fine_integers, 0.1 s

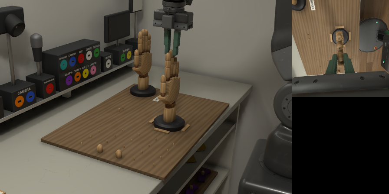R 462 -152 270, 0 0 -100, -100 6 0, 16. Base. Camera 55 940 585, 38 -85 -38, -91 -42 3
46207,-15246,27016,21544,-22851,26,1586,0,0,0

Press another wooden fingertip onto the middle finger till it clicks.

46187,-15262,26765,21538,-22844,31,0,-21,3,-1
